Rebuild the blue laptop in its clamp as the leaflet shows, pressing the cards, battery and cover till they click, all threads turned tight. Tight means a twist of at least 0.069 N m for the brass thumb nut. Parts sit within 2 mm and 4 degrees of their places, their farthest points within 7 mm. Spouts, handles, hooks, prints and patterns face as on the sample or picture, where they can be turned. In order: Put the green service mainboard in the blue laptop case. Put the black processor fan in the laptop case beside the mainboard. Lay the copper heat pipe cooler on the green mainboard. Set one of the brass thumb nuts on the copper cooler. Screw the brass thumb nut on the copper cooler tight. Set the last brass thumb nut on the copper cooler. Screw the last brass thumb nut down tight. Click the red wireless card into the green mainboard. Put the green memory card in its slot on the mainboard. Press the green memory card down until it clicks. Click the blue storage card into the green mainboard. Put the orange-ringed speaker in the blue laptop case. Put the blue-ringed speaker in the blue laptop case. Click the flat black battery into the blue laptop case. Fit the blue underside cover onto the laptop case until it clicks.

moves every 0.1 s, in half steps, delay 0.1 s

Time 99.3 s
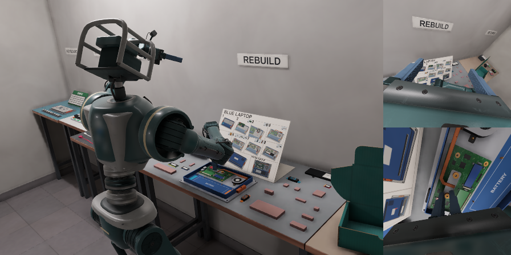C521 R507702626500600498469499405012e511644552 L479564633592538510515489402110e390597662

R499498502501612498500
R501498503500612500500
R501498503500610500500
R503498504501576498500
R503498504503532499500
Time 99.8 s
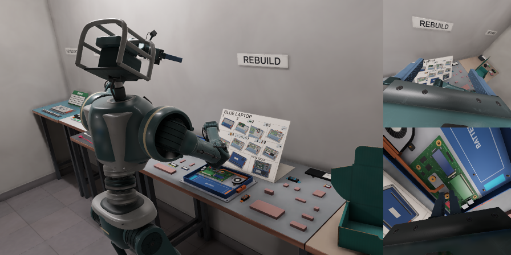C521 R506702626500600497403499474012e507647552 L479564633592538510515489402110e390597662

hold
hold
R500500500500500500500
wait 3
R500500500500498500510
R500500500500500500507
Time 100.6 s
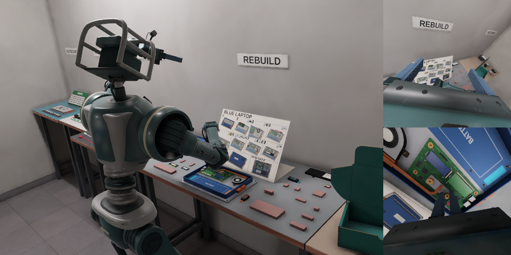C521 R506702626500600498402499481012e506648552 L479564633592538510515489402110e390597662

R500500500500500500500
hold
R500500500500488500500
R502500501501450498500
R504498502501410498500
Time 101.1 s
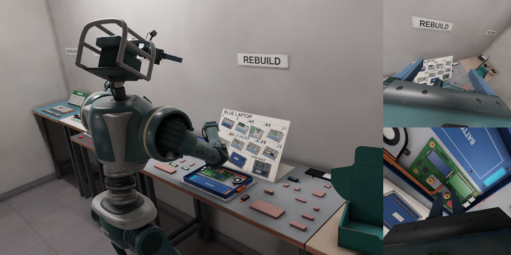C521 R506702626500600498404499473019e506648552 L479564633592538510515489402110e390597662

R504498502500392500500
R500500500499390502500
R500502500499390502500
R500500500499388502500
R500500500500388500500
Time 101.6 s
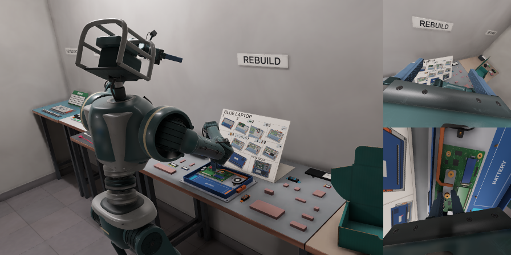C521 R506702626500600498468498405019e511644552 L479564633592538510515489402110e390597662

R498500499500390500500
R498500499500388500500
R500500500499390502500e506490501
R500500500499390502500
R500500500499390502500
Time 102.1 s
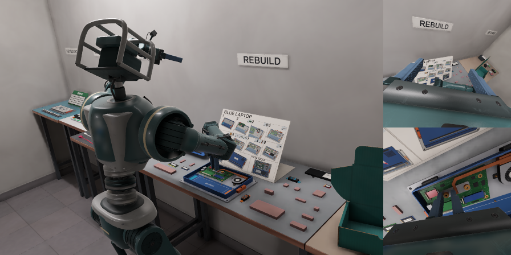C521 R506702626500600498563498423019e514640553 L479564633592538510515489402110e390597662

R500500500500388500500
R500500500500388500500
R498500499499388502500
R500500500499390502500
R501500498500390500500
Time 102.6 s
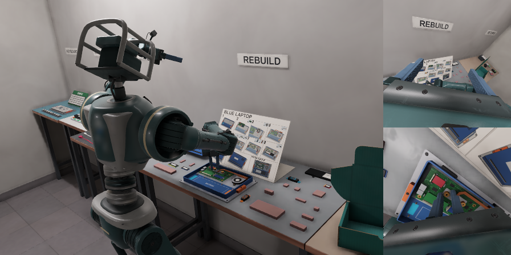C521 R506702626500600498599500514019e516636554 L479564633592538510515489402110e390597662

R500500500500390500500
R500500500499388502500
R500502500499388502500e502496501
R500500500499388502500
R500500500499388502500
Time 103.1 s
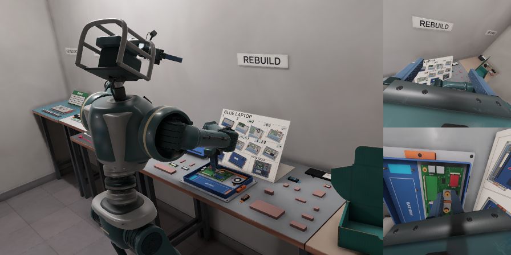C521 R506702626500600498541502591019e517633554 L479564633592538510515489402110e390597662

R500500500500390500500
R500500500500390500500
R500500500499388502500
R500500500499390502500
R499500497499390502500
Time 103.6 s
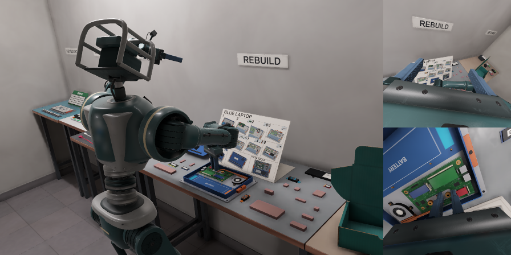C521 R506702626500600498444502583019e518630555 L479564633592538510515489402110e390597662

R501500498499388502500
R500500500499388502500
R499500502500400500500
R500500500500438500500
hold
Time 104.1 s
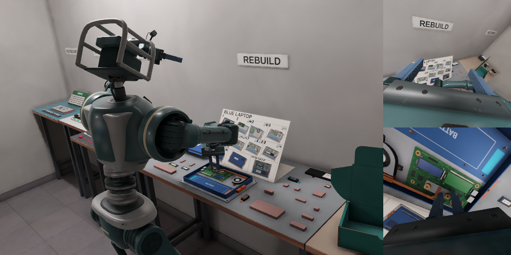C521 R506702626501600498400501503019e519627556 L479564633592538510515489402110e390597662

hold
R500500500500500500489
hold
hold
hold
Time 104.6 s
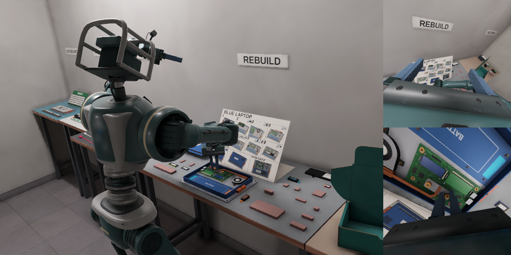C521 R506702626500600498400500499012e519627556 L479564633592538510515489402110e390597662

hold
R502500501500530500496
R502500501500574500500
R502500501501602498500e498514495
R502500501501612498500
R504500500501614498500
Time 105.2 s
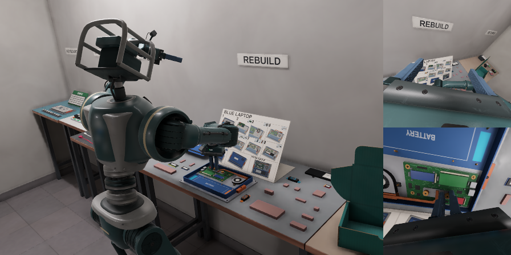C521 R506702626500600498413501550012e519629555 L479564633592538510515489402110e390597662

R504500500501614498500
R504500500499612497500
R504500500499614497500
R505500498499614497500
R505500498499614497500
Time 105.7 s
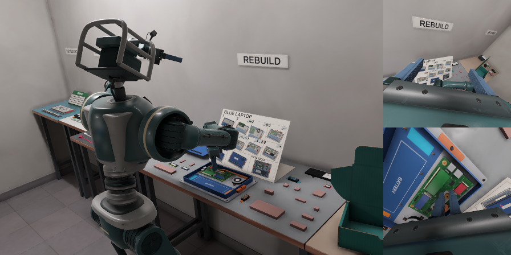C521 R506702626499600499498501600012e518631555 L479564633592538510515489402110e390597662

R506500496499614497500
R506500496499614497500
R507500495498614499500e495518493
R505500494498614499500
R505500494496614498500
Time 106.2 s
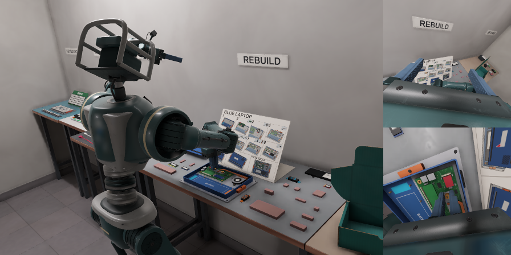C521 R506702627499600500585501553012e517634554 L479564633592538510515489402110e390597662

R505500494496614498500
R504500493496614498500
R503500495498612499500
R503500495498612499500
R501500494498614499500
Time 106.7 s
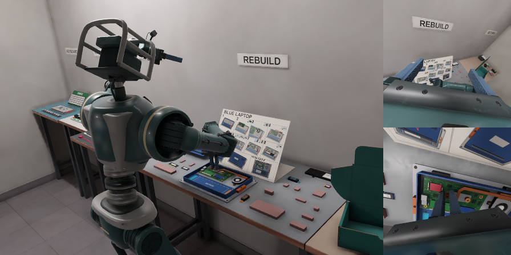C521 R506702627500600499590500456012e515637553 L479564633592538510515489402110e390597662

R500500496498614499500
R499500497498612499500e486520497
R499500497498594499500
R498500499498564499500
R498500499500544500500
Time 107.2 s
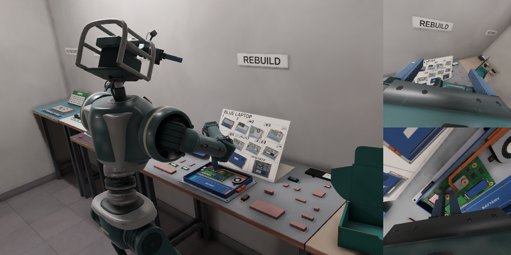C521 R507702626500600499517499402012e513642552 L479564633592538510515489402110e390597662

R498498499500538500500
R498498499500536500500
R498498499500536500500
R500498500500556500500
R500498500500586500500
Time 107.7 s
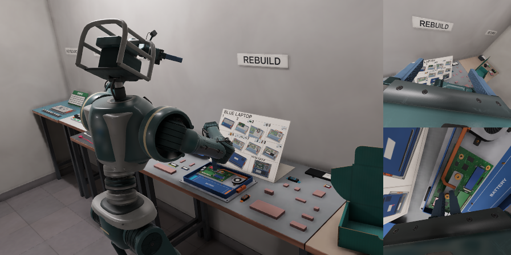C521 R506702626500600499481499402012e512643552 L479564633592538510515489402110e390597662

R499500502500604500500
R499500502500610500500
R499498502501606498500
R501498503503594499500
R502498505503582499500e473520500
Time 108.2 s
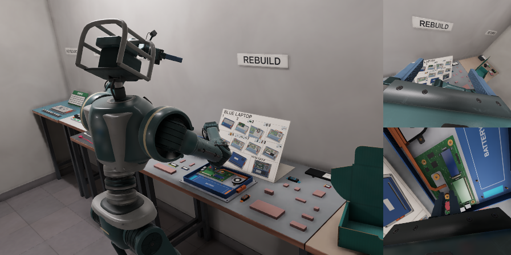C521 R506703626500600497410499456012e509646552 L479564633592538510515489402110e390597662

R503498504503552499500
R504498504503522499500
hold
hold
R500500500500500500500
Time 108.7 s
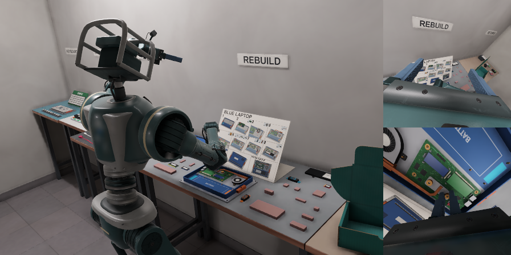C521 R506703625499600497401499487012e504649552 L479564633592538510515489402110e390597662

hold
hold
hold
R500500500500500500510
R500500500500500500507
R500500500500498500500
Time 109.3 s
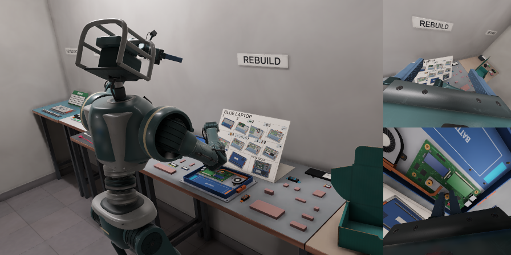C521 R506703625500600498401499487016e504650552 L479564633592538510515489402110e390597662

R501500503501466498500
R503498504501422498500
R503498504500396500500
R502500501499390502500
R500500500499390502500
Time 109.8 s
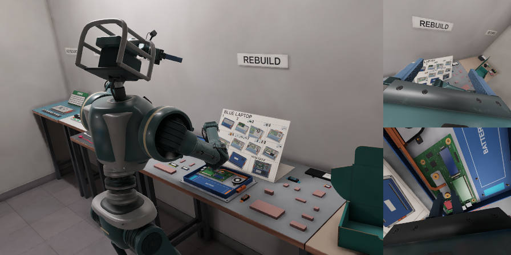C521 R506702626501600498417499444019e507648552 L479564633592538510515489402110e390597662

R501500498500388500500
R501500498500388500500
R500500500499390502500
R499500502499390502500
R500500500500388500500
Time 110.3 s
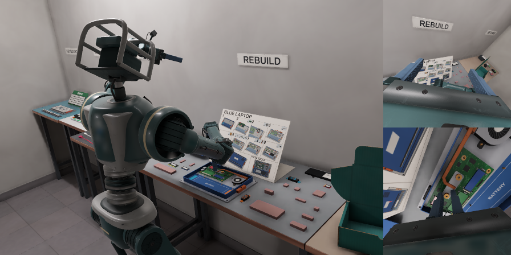C521 R506702626500600498494498400019e511643552 L479564633592538510515489402110e390597662

R501500498500388500500
R498500499499388502500
R498500499499390502500
R500500500500390500500e506492501
R500500500500388500500
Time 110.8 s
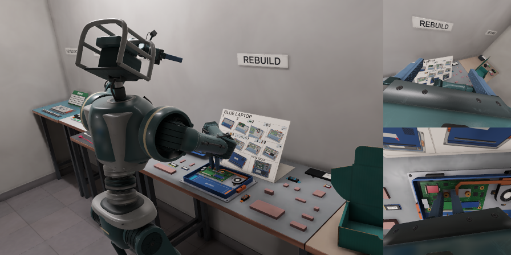C521 R506702626500600498587499451019e515639553 L479564633592538510515489402110e390597662

R500500500499388502500
R500500500499390502500
R500500500499390502500
R500500500500390500500
R501500498500390500500
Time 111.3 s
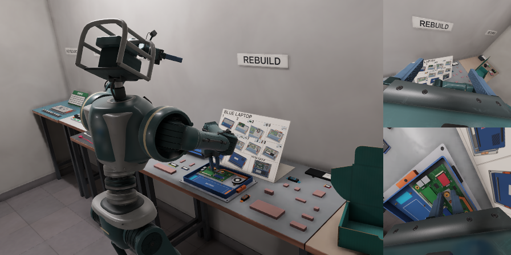C521 R506702626500600498588501548019e516635554 L479564633592538510515489402110e390597662

R500500500499388502500
R500500500499388502500
R500500500499390502500
R501500498499390502500e503496499
R500502500499388502500
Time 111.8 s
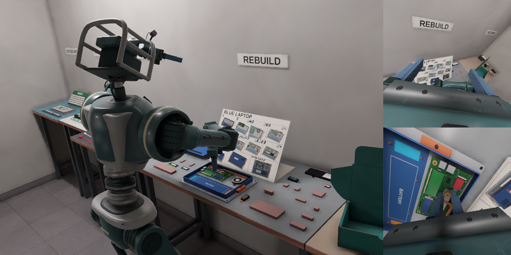C521 R506702626500600498506502600019e518632555 L479564633592538510515489402110e390597662

R498502499500390500500
R500500500500422500500
R500500500500464500500
hold
hold
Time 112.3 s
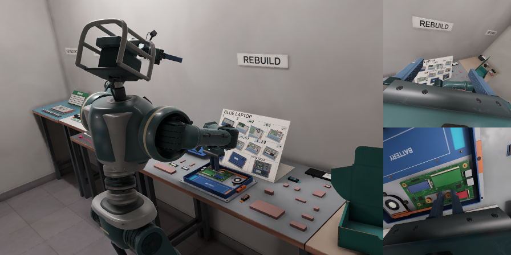C521 R506702626501600498435502576019e518630555 L479564633592538510515489402110e390597662

R500500500500502500490
hold
hold
hold
hold
R503500499500532500496
